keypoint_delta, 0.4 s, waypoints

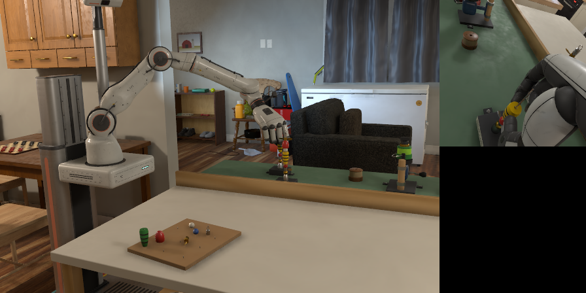R 246 414 1883, 18 98 8, 43 0 -91, 8, tips 25 45 154, 25 85 156, 9 62 97, -14 58 86, -30 57 78. Base. Camera 535, -1 21 98, 100 3 0

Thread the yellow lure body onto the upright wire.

R495506498513498502509498510t500502499i501498499m500500500r500500500l501500500 B500500500
